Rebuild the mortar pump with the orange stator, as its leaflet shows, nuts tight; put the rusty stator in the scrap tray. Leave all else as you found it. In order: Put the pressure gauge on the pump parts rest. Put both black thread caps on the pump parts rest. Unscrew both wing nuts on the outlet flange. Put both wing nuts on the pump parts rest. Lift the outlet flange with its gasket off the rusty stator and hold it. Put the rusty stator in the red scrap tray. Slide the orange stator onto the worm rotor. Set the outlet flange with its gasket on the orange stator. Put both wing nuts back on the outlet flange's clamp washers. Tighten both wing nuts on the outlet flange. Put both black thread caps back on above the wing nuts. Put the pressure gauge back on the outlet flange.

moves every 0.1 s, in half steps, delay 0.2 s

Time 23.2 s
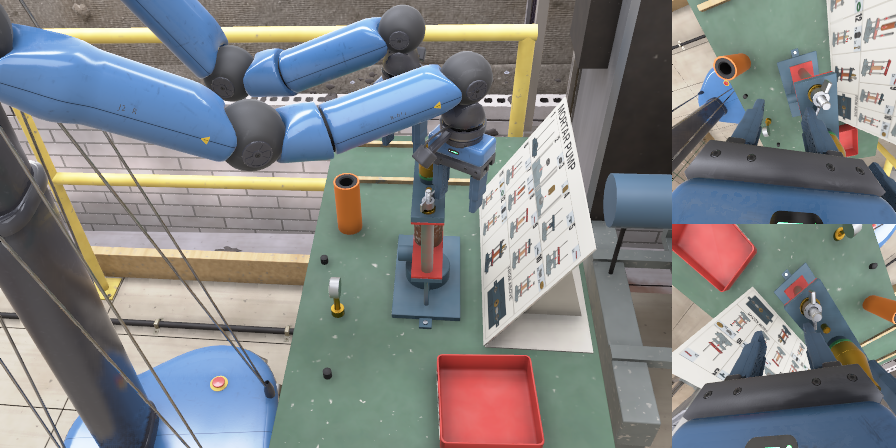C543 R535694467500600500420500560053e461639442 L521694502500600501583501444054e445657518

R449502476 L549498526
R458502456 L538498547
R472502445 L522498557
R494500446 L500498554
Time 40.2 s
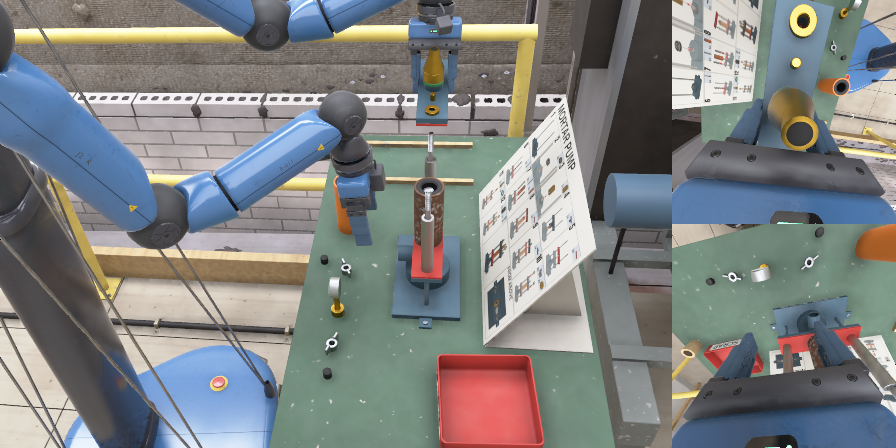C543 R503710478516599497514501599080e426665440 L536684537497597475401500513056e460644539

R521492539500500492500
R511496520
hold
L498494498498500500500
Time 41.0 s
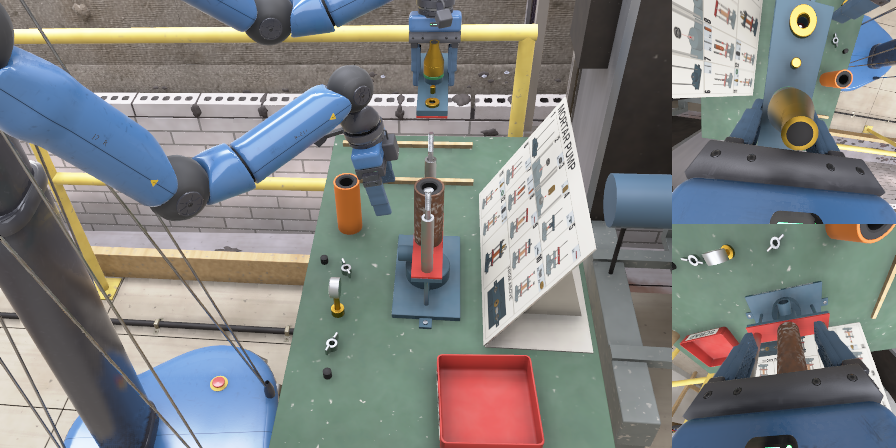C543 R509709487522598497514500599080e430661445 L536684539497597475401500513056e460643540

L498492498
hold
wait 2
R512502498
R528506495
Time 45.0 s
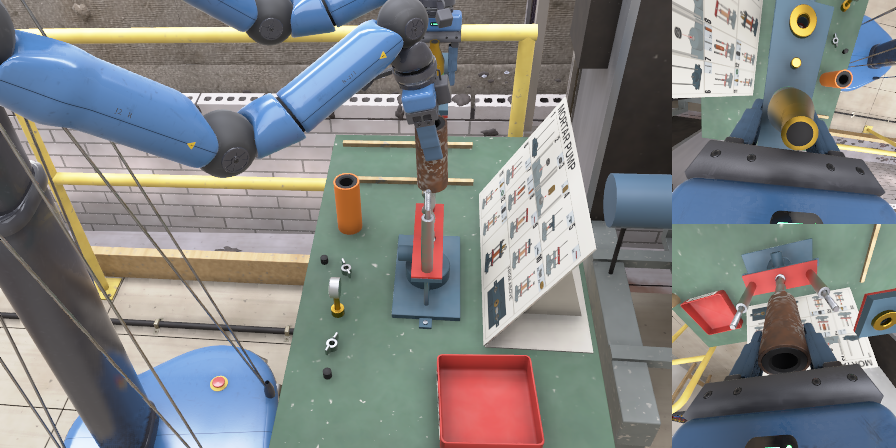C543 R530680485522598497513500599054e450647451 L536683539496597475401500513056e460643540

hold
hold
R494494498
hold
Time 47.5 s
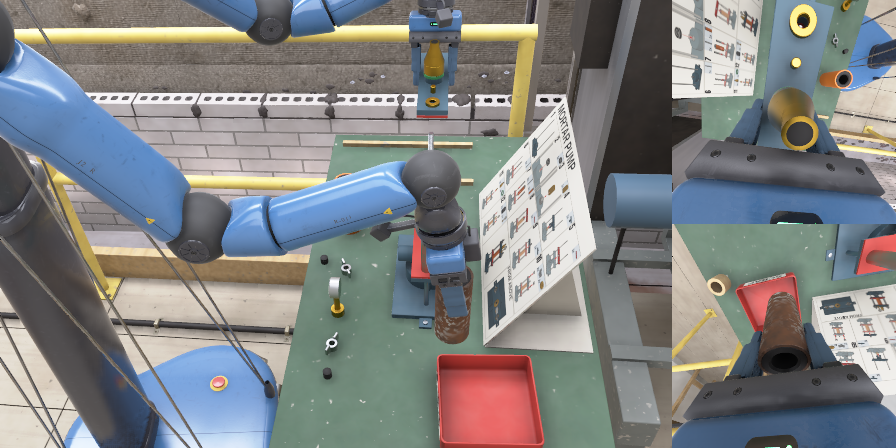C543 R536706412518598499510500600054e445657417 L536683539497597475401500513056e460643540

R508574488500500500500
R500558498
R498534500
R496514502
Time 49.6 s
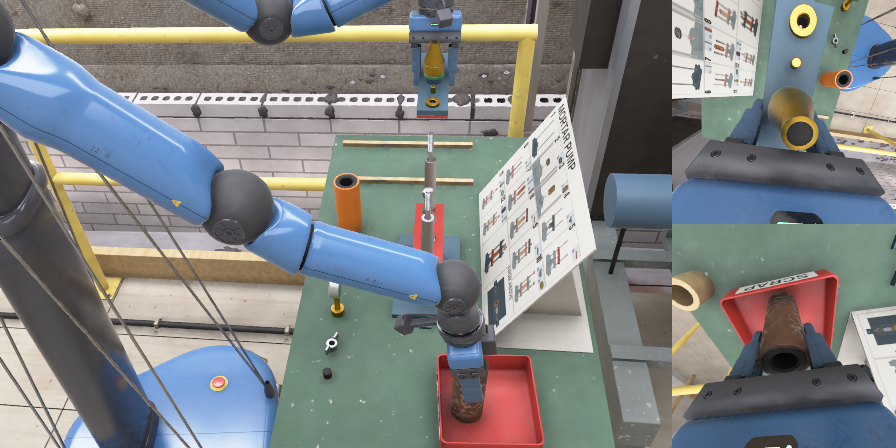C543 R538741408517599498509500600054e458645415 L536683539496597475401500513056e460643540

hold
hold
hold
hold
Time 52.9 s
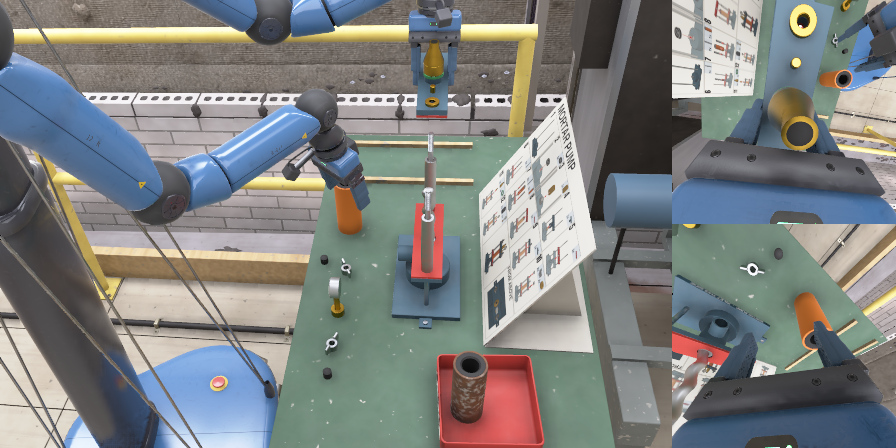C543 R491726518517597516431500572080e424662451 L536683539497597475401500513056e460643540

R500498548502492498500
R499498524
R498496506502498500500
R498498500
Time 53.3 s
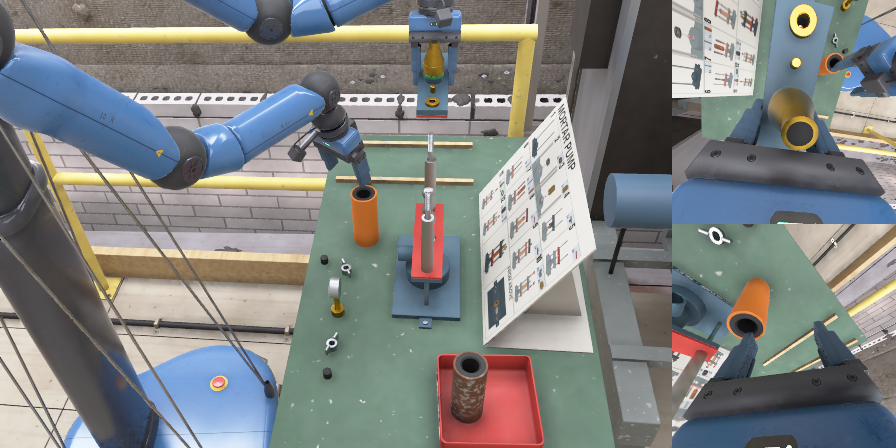C543 R492726527517597518427500568080e428657459 L536683539497597475401500513056e460643540

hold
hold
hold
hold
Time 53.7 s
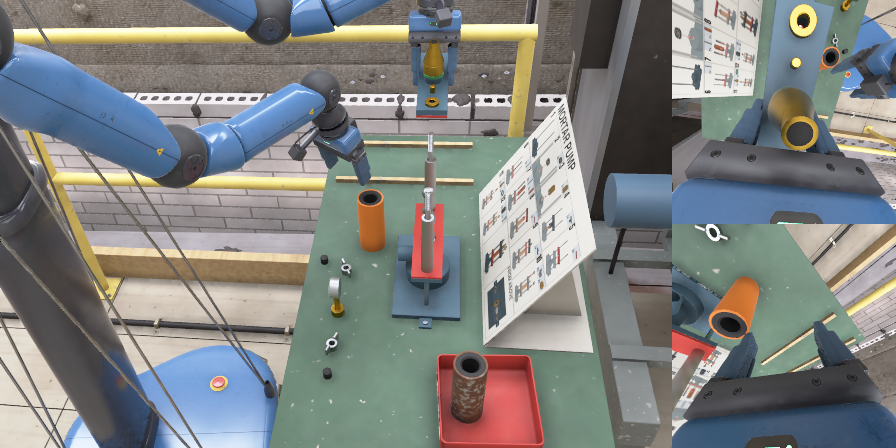C543 R492726527516597518427500568080e428657459 L536683539497597475401500513056e460643540

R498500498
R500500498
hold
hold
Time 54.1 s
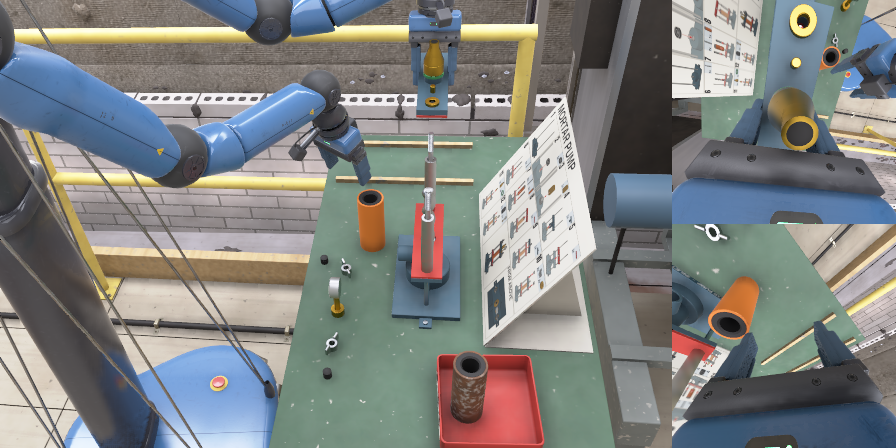C543 R492726527516597518427500568080e428657459 L536683539497597475401500513056e460643540

hold
R506498490500504500500
R515498475498506500500
R527500459496510502500
R536500449496512504500
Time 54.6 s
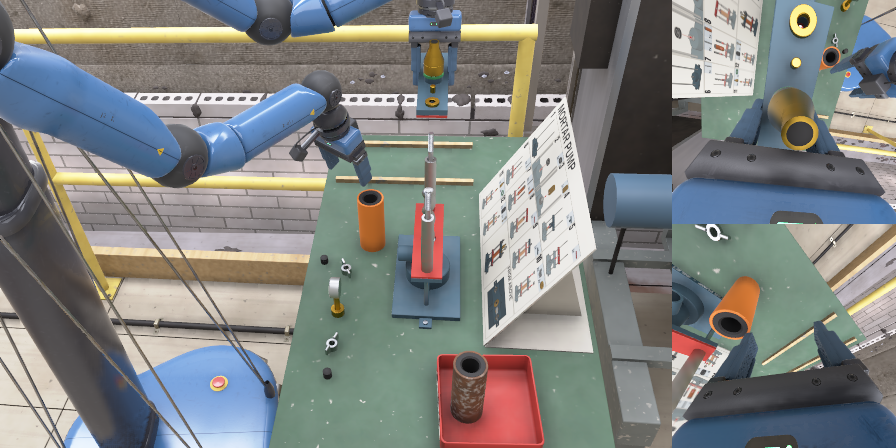C543 R493726526517597518428500569080e429657458 L536683539497597475401500513056e460643540

R536500449498512504500
R530502455498510502500
R519510469498508502500
R509518484498504500500
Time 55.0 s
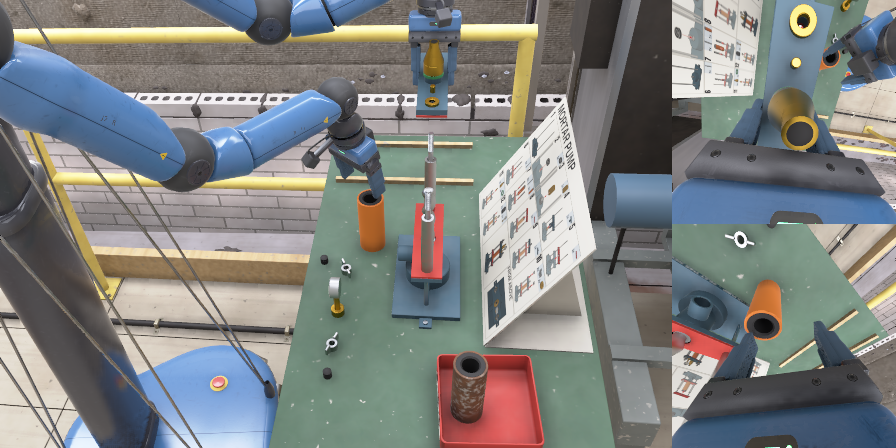C543 R501727514515598514434500576080e432657455 L536683539497597475401500513056e460643540

R502530494
R500538498
R498542498
R498540498
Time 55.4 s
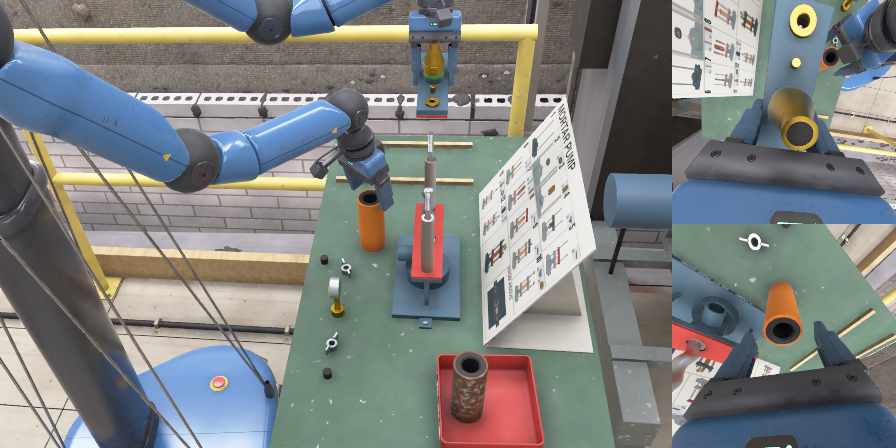C543 R503732512515598513436500577080e434655455 L536683539497597475401500513056e460643540

R500536500
R500530500
R498516500
hold
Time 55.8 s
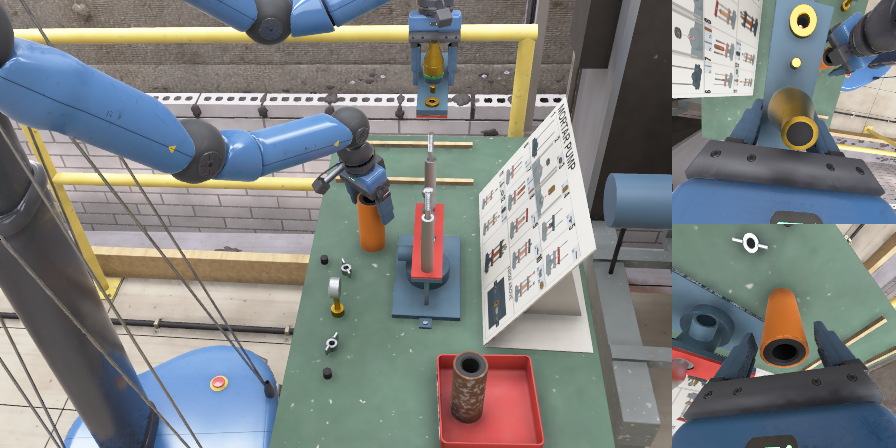C543 R503741512515598513436500577080e438652458 L536683539497597475401500513056e460643540

hold
R496498498500500500460
hold
hold
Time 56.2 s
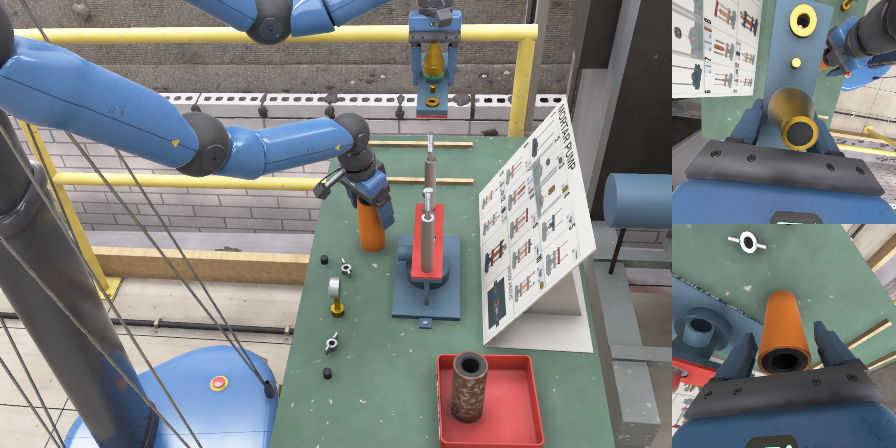C543 R503742512515598513436500577080e438652458 L536683539497597475401500513056e460643540

hold
hold
hold
R498500500
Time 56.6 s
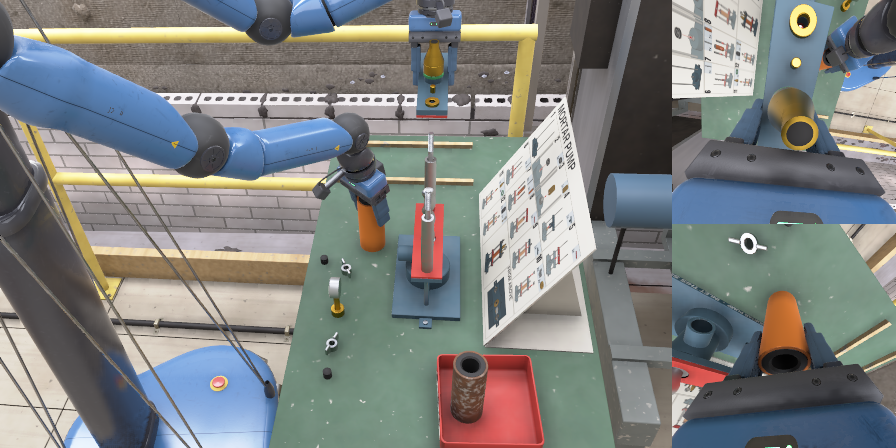C543 R503742512515598513436500577054e438652458 L536683539496597475401500513056e460643540

hold
hold
R498484500500504500500
R498468498500508500500
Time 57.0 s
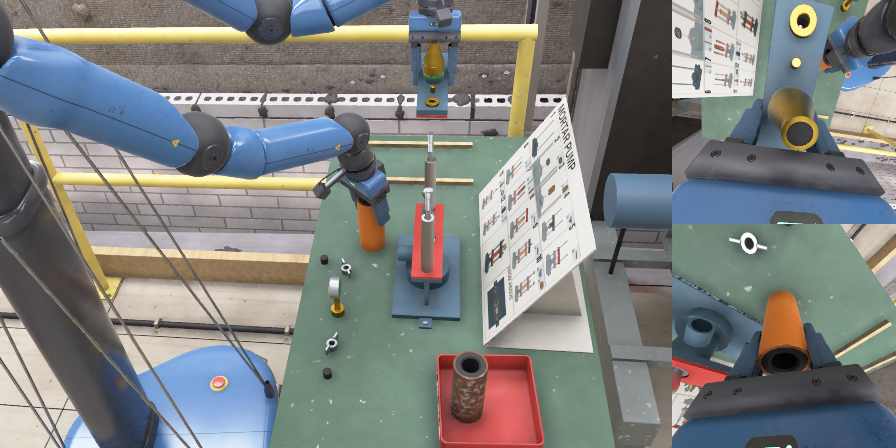C543 R503742512515598513436500577054e438652458 L536683539497597475401500513056e460643540

R502444500502512498500
R502422496502516498500
R504402488500522500500
R505388480500526500500
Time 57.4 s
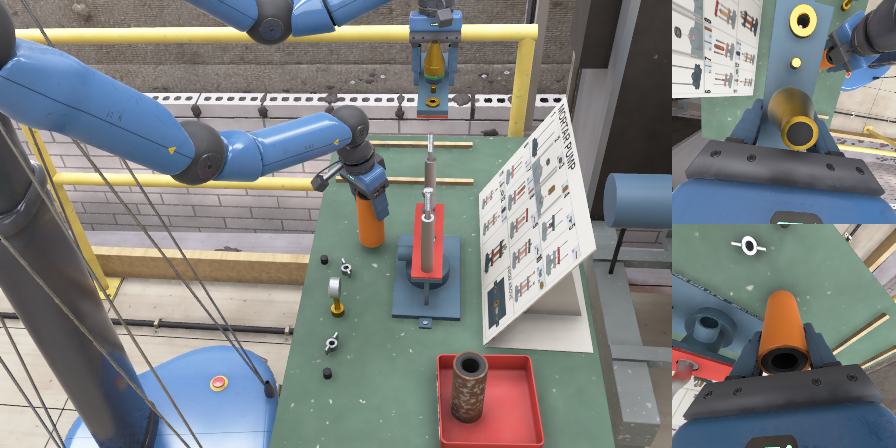C543 R503735512516598512441500581054e433656455 L536684539496597475401500513056e460643540

R511378474500530500500
R515376463500536500500
R517374459500536498500
R515376459500534498500
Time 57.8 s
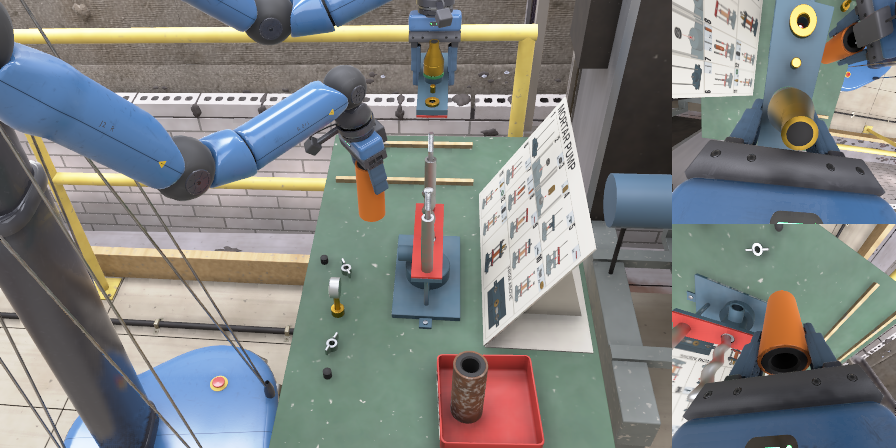C543 R505707506518598507463500593054e432658452 L536683539496597475401500513056e460643540

R515386463500530500500
R515400465500528500500
R521420467500526500500
R533438467500524498500
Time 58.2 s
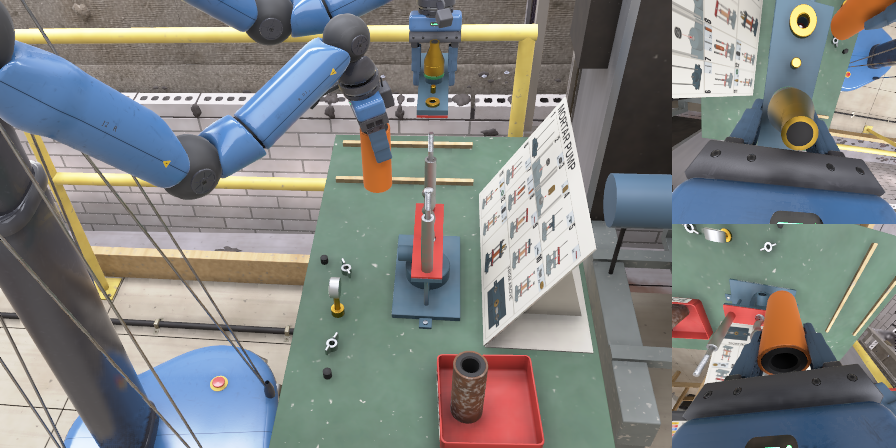C543 R508684498519598503485500599054e436655452 L536683539496597475401500513056e460643540

R549458466500522498500
R559474464500520500500
R563486466500518500500
R559490468500518498500
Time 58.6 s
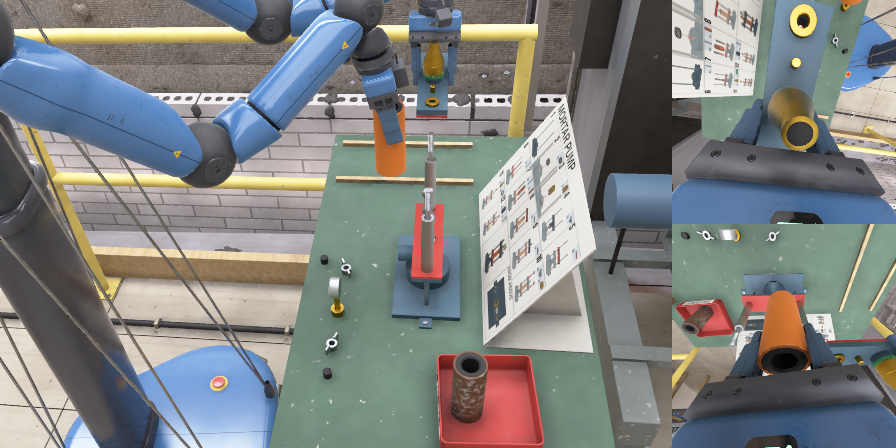C543 R517676491520598500500500600054e445650452 L536683539497597475401500513056e460643540

R545492476500514498500
R527492485500508500500
R510494492500504500500
R500494498
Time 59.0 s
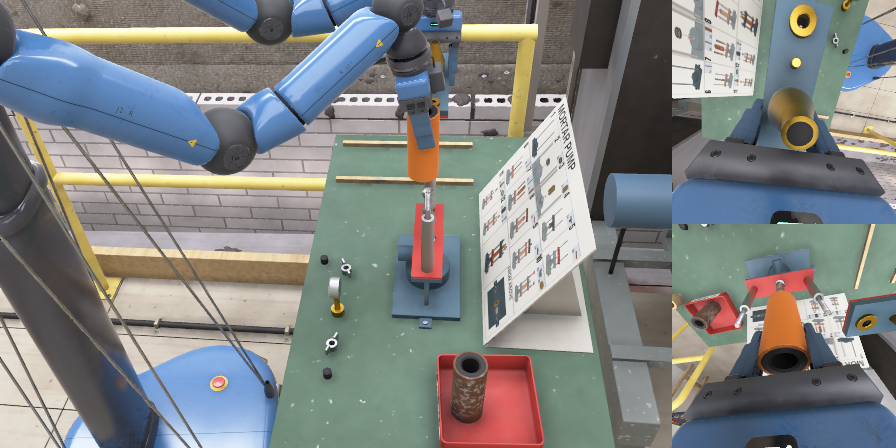C543 R530675485519598497512500599054e451645451 L536684539496597475401500513056e460643540

hold
hold
hold
hold
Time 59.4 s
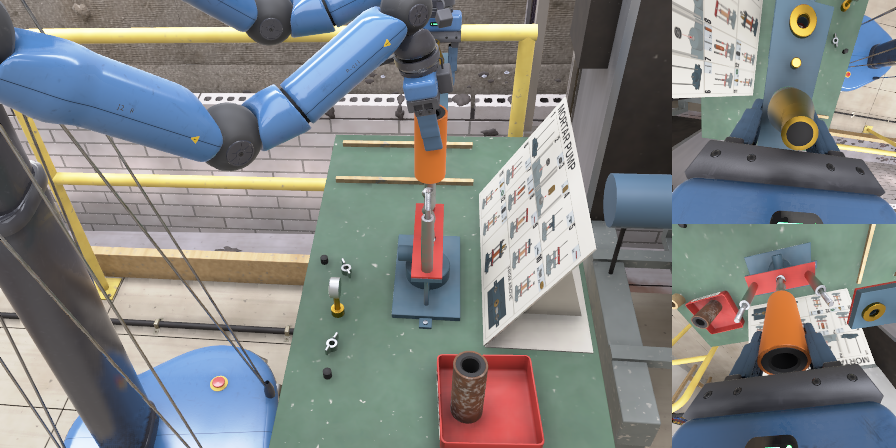C543 R530675485519598497513500599054e452644451 L536684539496597475401500513056e460643540

hold
R494494498
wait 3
R496510500
R496526500
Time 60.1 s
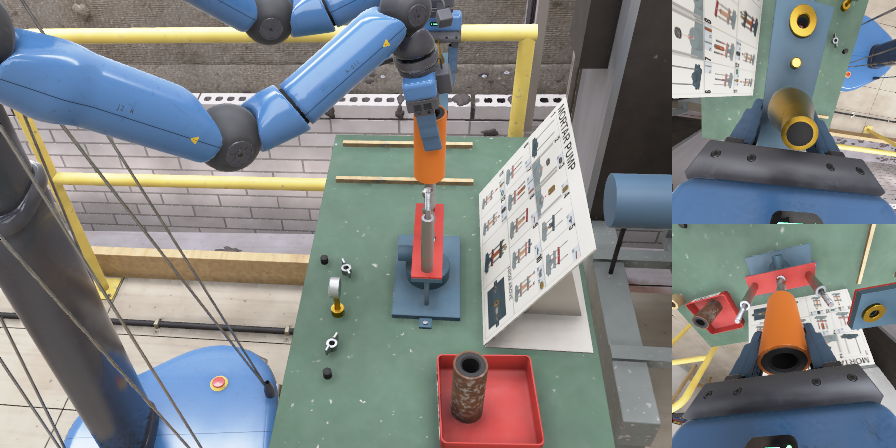C543 R530675485519598497513500599054e451645451 L536683539496597475401500513056e460643540

R496534500
R498530500
R496526498
R496522498
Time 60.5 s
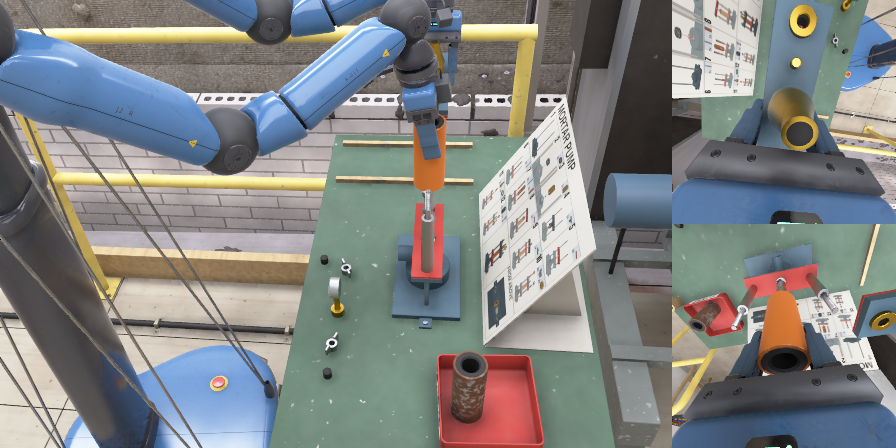C543 R530682485519598497513500599054e450646450 L536683539496597475401500513056e460643540

R496520498
R496522500
R496532500
R496544500
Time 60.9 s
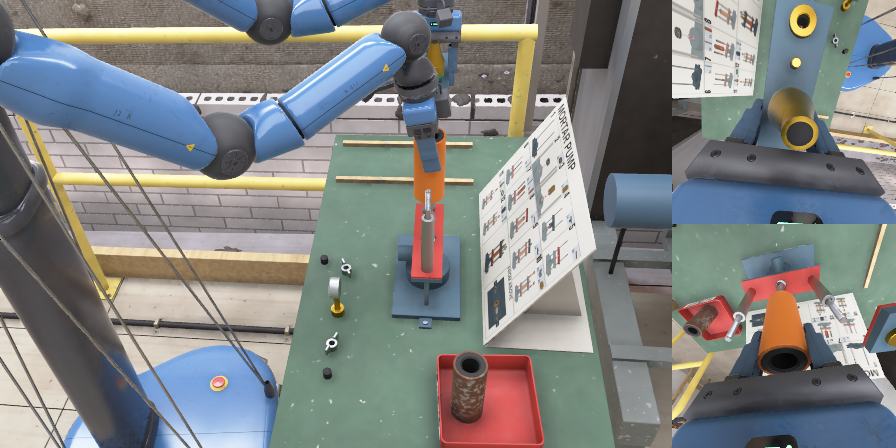C543 R530688485519598497513500599054e449648450 L536683539496597475401500513056e460643540

R496556498
R496562498
R496562498
R498558500
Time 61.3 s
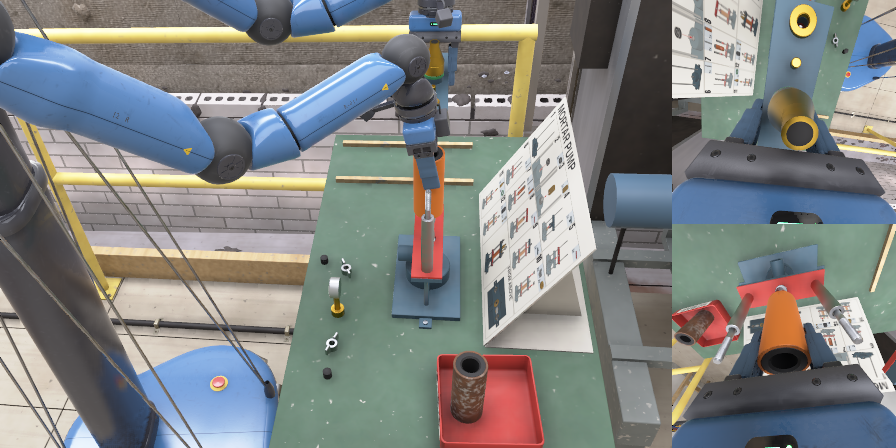C543 R530700485519598497513500599054e447649449 L536683539496597475401500513056e460643540

R498546500
R496532500
R496514500
R498506500500500500526
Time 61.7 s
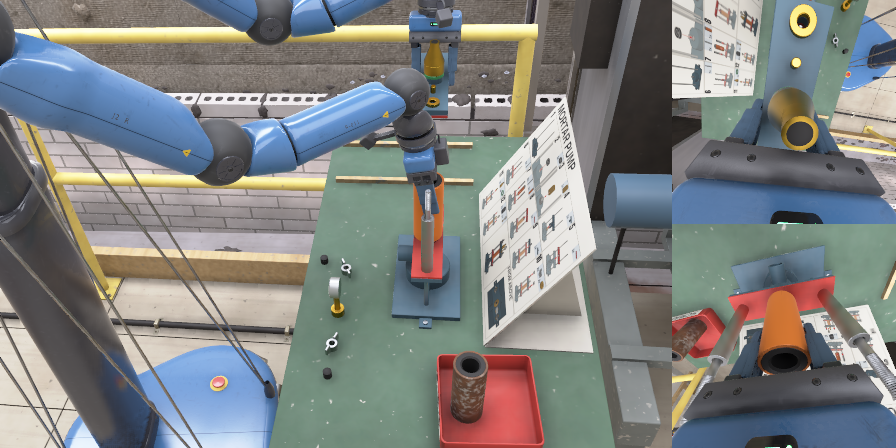C543 R530714485519598497513500599054e447649449 L536684539496597475401500513056e460643540

hold
hold
hold
hold
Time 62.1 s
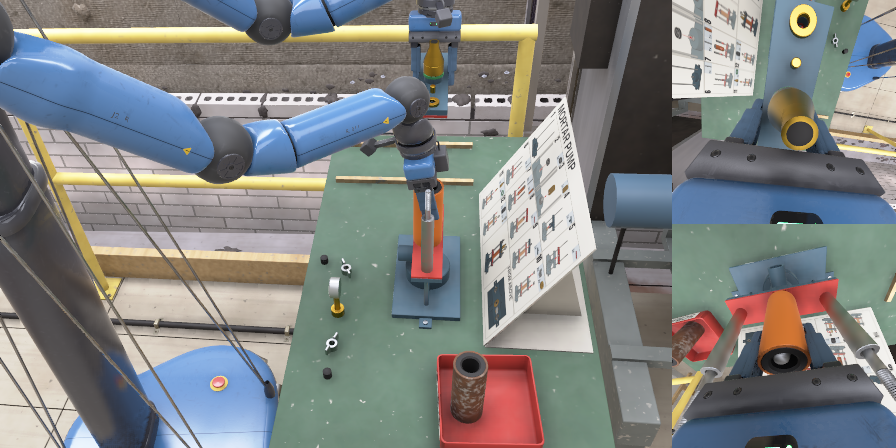C543 R530715485519598497513500599054e448648449 L535683539497597475401500513056e460643540

hold
hold
R496498498
hold
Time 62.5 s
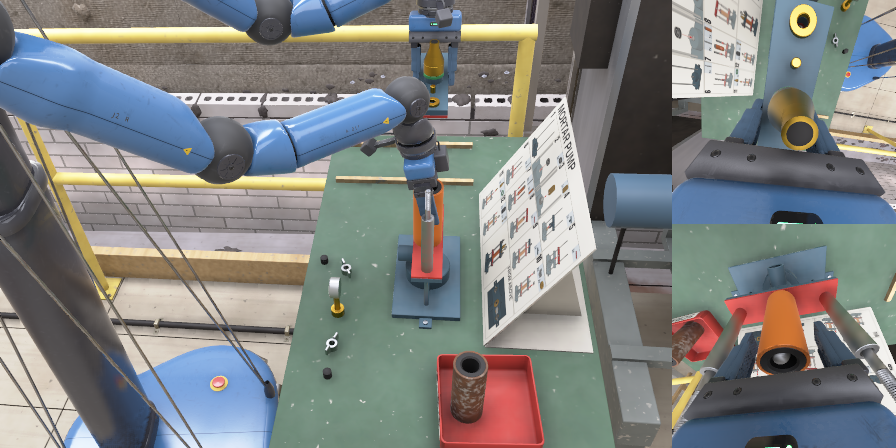C543 R530715485519598497513500599080e448649449 L536683539496597475401500513056e460643540

hold
hold
R480496503500500504500
R458494506502500510500
R434490508503500514500
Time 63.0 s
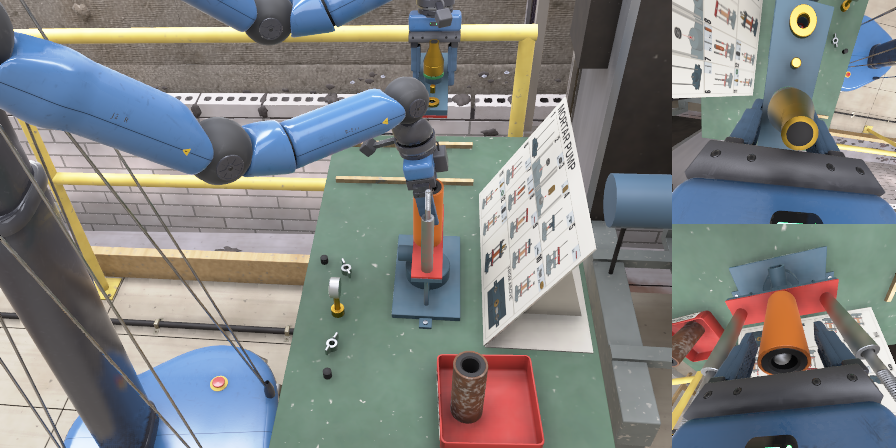C543 R529715485519598497513500599080e447649449 L536683539497597475401500513056e460643540

R416488507503500520460
R414490499503496520500
R422496489503488518500 L498494498
R433508466500466512500 L496494488
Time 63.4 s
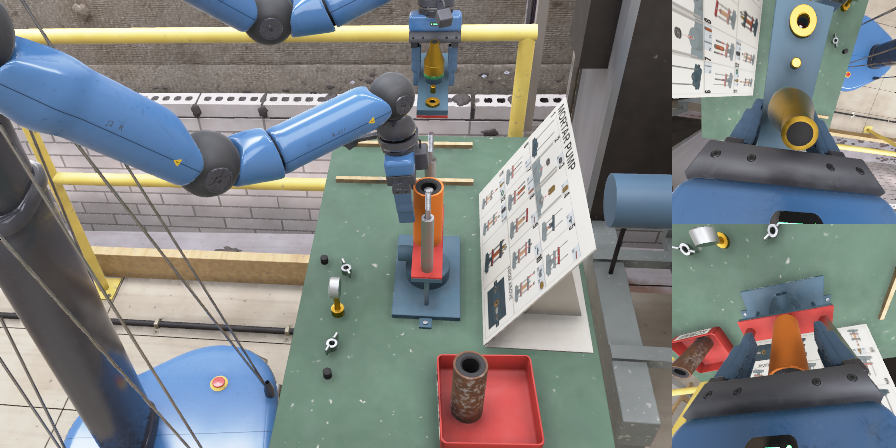C543 R514713486507600499513500599080e439656447 L536683539496597475401500513056e460643540

R444516444498444506500 L495494472
R445526428500432502500 L492496456
R445534418500424500500 L490496440
R447546418500418500500 L487494424
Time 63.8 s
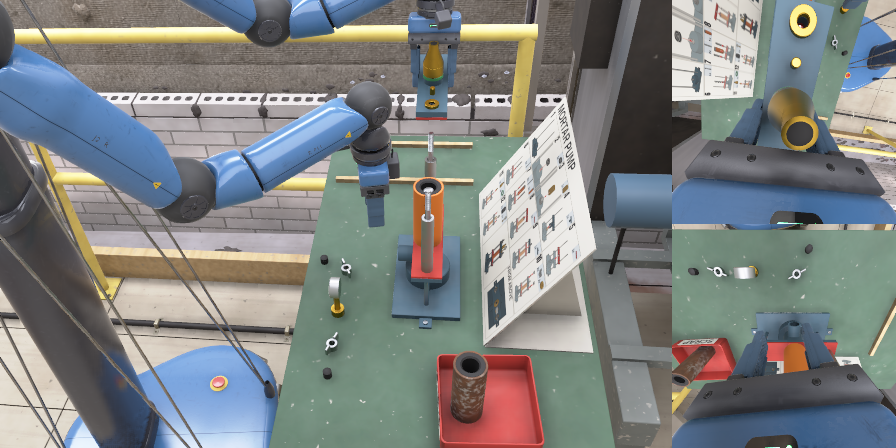C543 R499716476500600500475500597040e428664439 L535684534496597475401500513056e459645537

R451558422500416500500 L487494410
R453566428500416500500 L484496403
R455572432498416500500 L486496398
R460570435498418500500 L486498404
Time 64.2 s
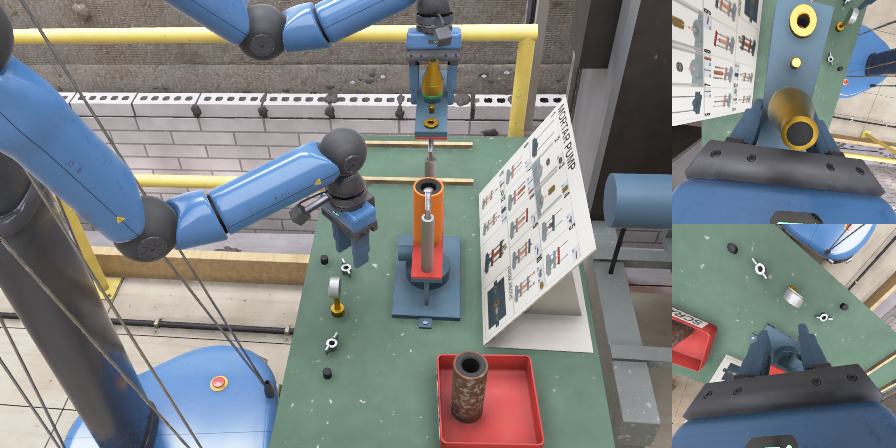C543 R490726460500600501428499570040e414670429 L533684518497597475401500513056e457648529

R462570441500424500500 L487498412
R470570457500446498500 L487500428
R481568473500470498500 L490504442
R492556488 L495506460
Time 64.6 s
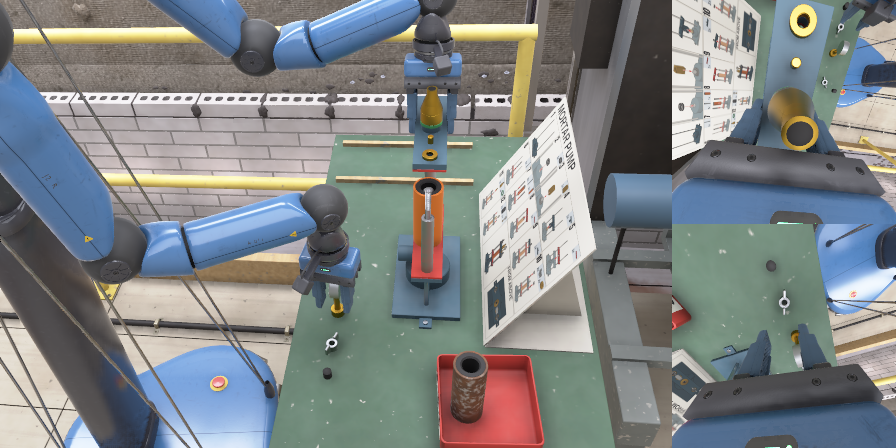C543 R481745446500600501401500515040e405672424 L530685495497597475401500513056e455649520

R496540498 L495504476
R500520502498500500500 L498498488
hold
hold
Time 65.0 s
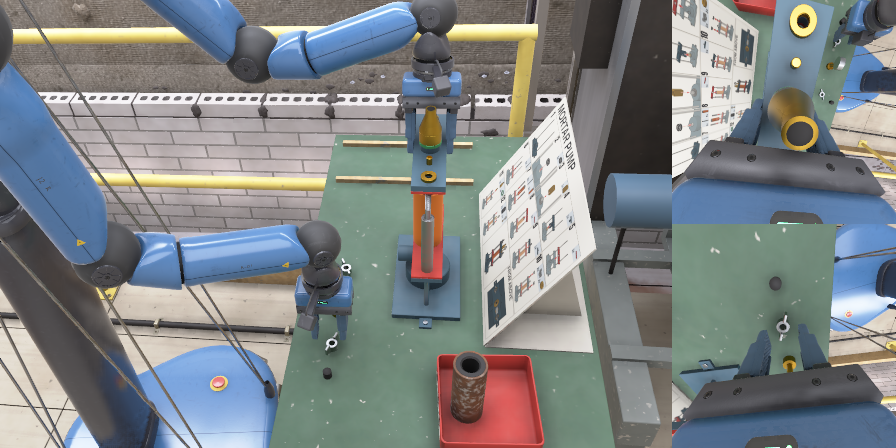C543 R480754444500600500401500510040e406672424 L529687489496597475401500513056e454649517

hold
L498494500
L498498500
L498500500
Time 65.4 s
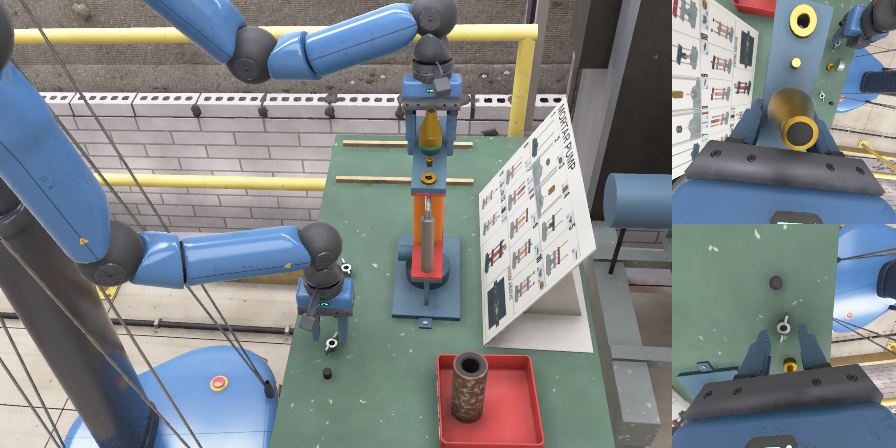C543 R480754445500600500401500510040e406672424 L529687489497597475401500513056e454649517

L498504502
L498506502
L498506500
L498504500
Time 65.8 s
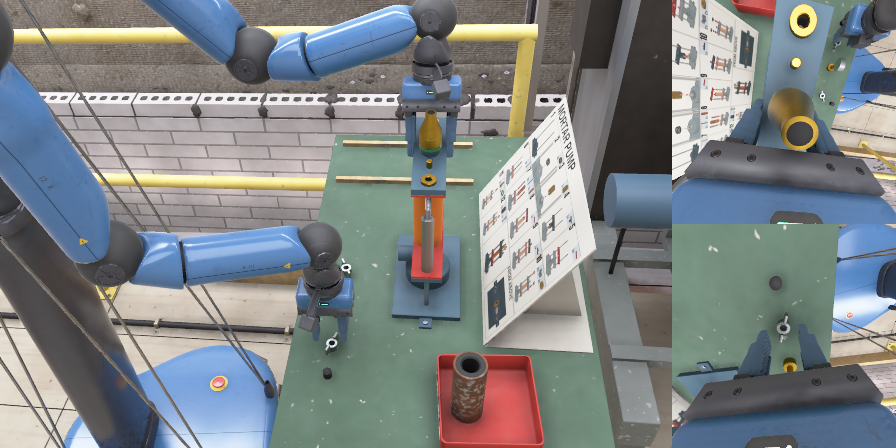C543 R480754445500600500401500510040e406672424 L529689489497597475401500513056e454650518

L498506500
L498506500
L498506500
L498504500
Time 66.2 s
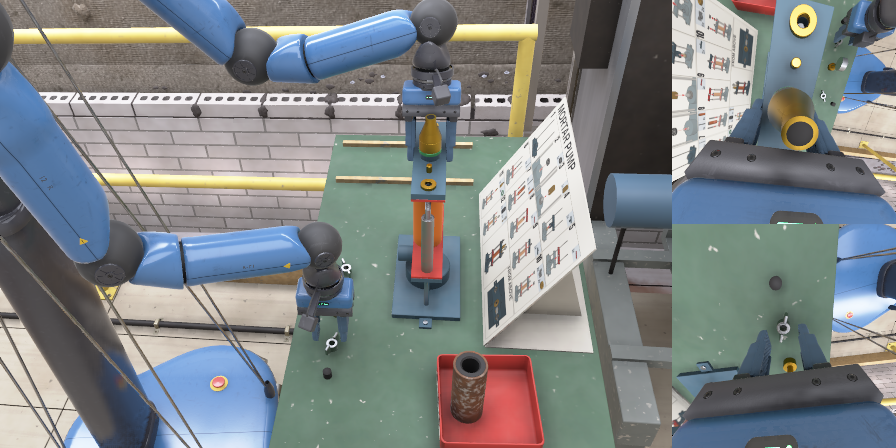C543 R480754445500600500401500510040e406672424 L529691489496597475401500513056e454650518

L498504500
L500506500
L500506500
L498504500
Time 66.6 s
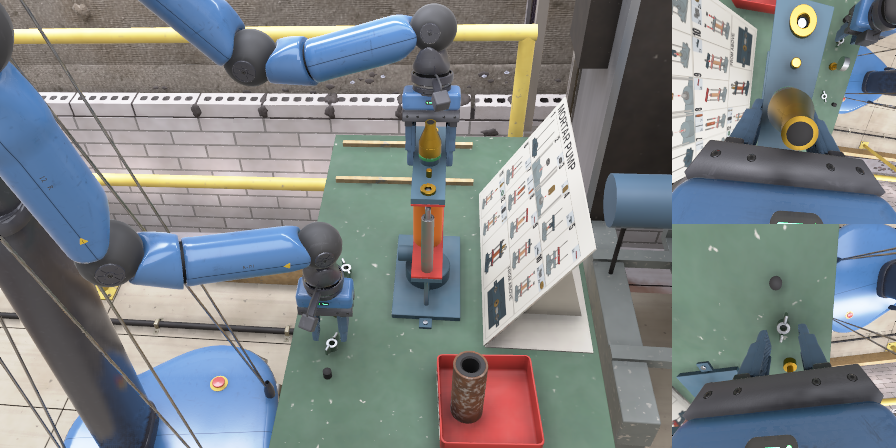C543 R480754445500600500401500510040e406672424 L529694489496597475401500513056e453650518

L498504500
L498506500
L498506500
L498504500
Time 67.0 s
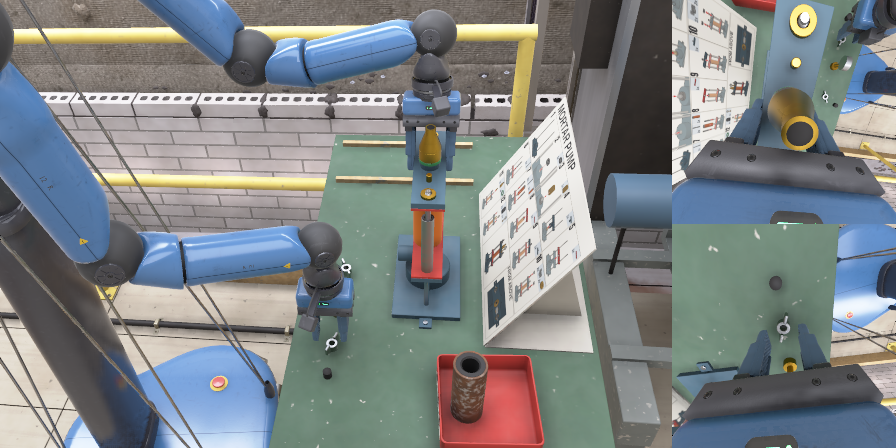C543 R480754445500600500401500510040e406672424 L529696489496597475401500513056e453651518

L498504500
L498506500
L498506500
L500504500
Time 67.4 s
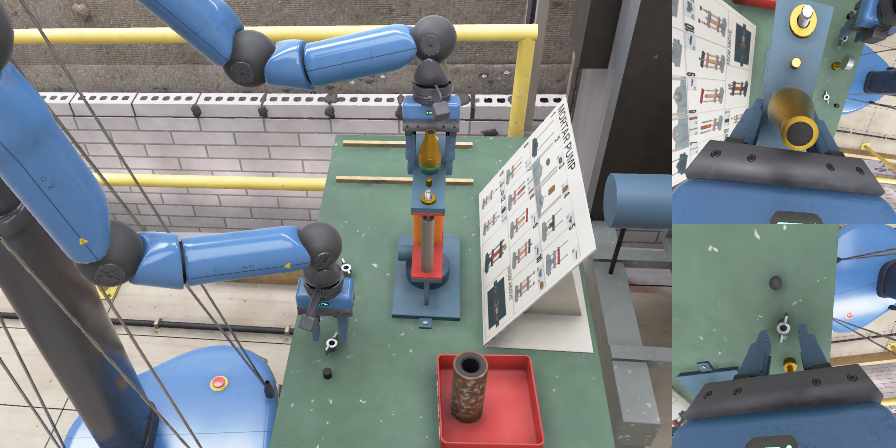C543 R480754445500600500401500510040e406672424 L529698489496597475401500513056e453651518

L498504500
L498506500
L498506500
L500504500
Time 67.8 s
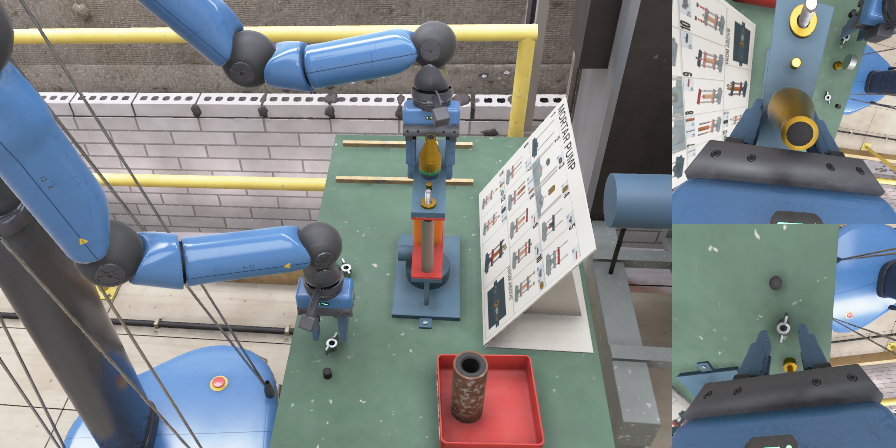C543 R480754445500600500401500510040e406672424 L529701489496597475401500513056e452651518

L498504500
L498500500
hold
L498496500
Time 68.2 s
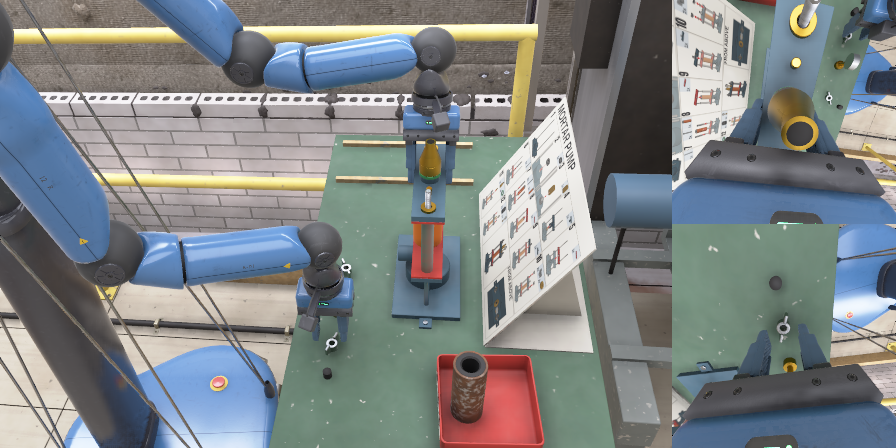C543 R480754445500600500401500510040e406672424 L529703489497597475401500513056e452651518

L498500500500500500519
hold
hold
hold
hold
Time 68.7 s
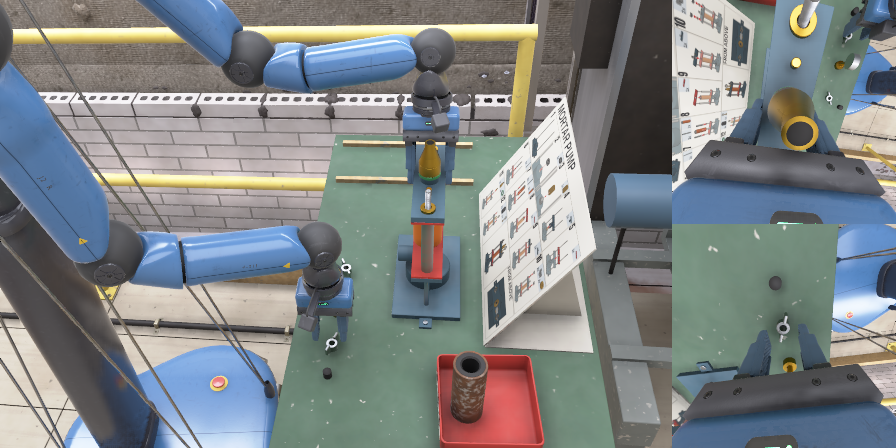C543 R480754445500600500401500510040e406672424 L529703489497597475401500514069e452651518

hold
hold
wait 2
L500488504
L500474510
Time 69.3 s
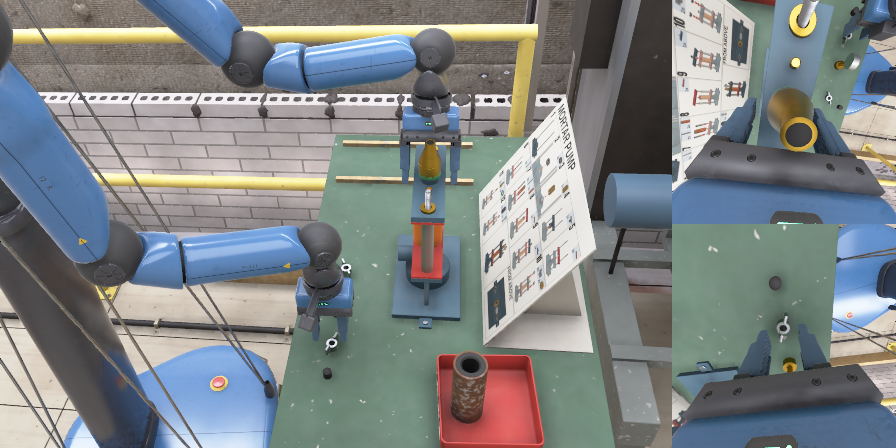C543 R480754445500600500401500510040e406672424 L529703489497597475401500513075e452651518

L503460516
L503452518
L503446520
L501448520
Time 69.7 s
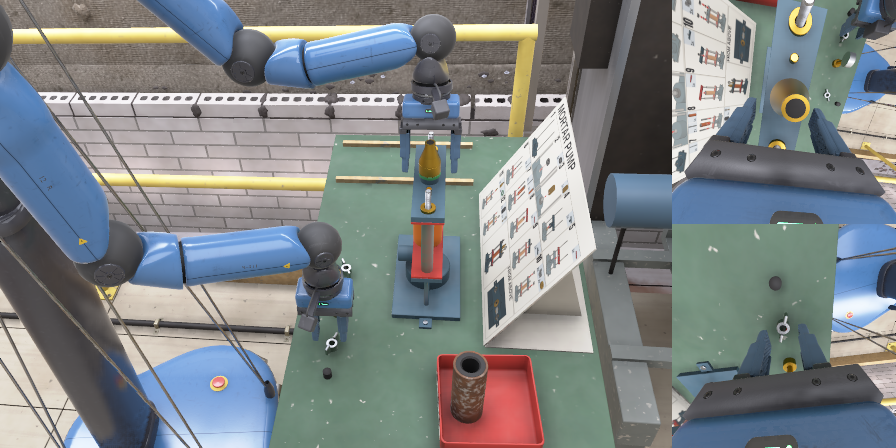C543 R480754445500600500401500510040e406672424 L529695492497597475401500513075e453651519

L493456522500502500500
L481466523500506498500
L461480523502512490500
L441492526501520480500
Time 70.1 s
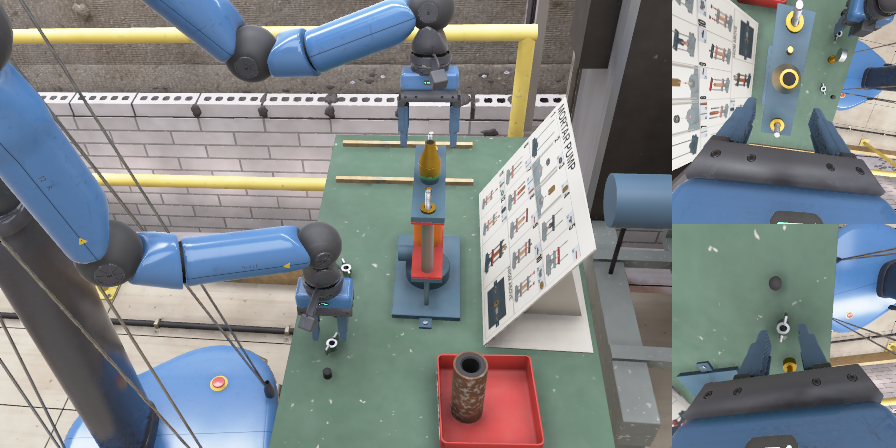C543 R480754445500600500401500510040e406672424 L527685498498597475401502517075e453651521

R498498500 L425504529501524476500
L421514529503528476465
L429532519507544484500
L442554506514562493500
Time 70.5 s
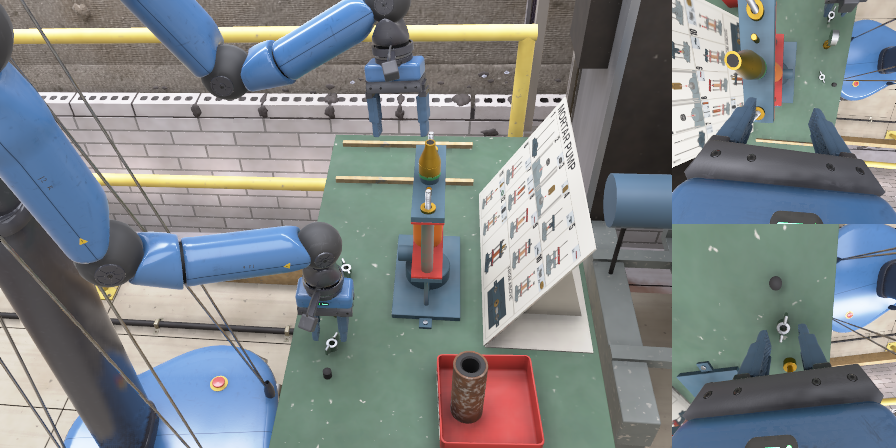C543 R480754445500600500401500510040e406672424 L513686503509596475407517532075e436663524

L456574492516572507500
L465588485515576515500
L469592483512578512500
L469592481508578502500
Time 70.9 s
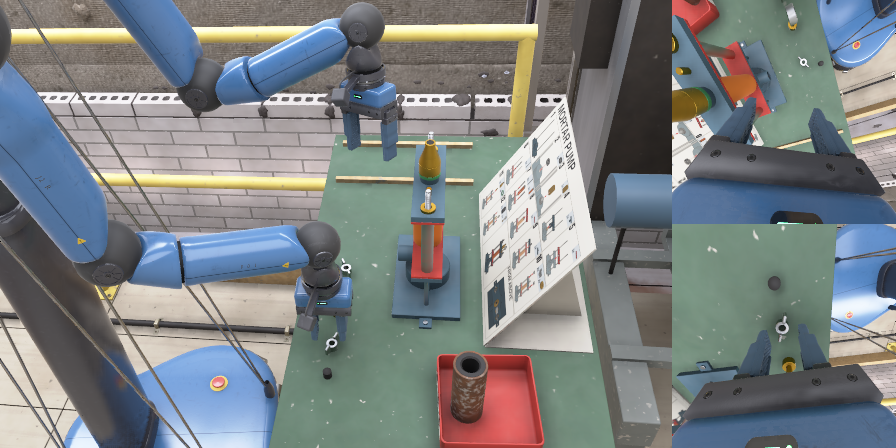C543 R480754445500600500401500510040e406672424 L502703502493599485441508580075e429666523

L469592481504578494500
L469594483502578490500
L473592483502578490500
L475592481502578490500
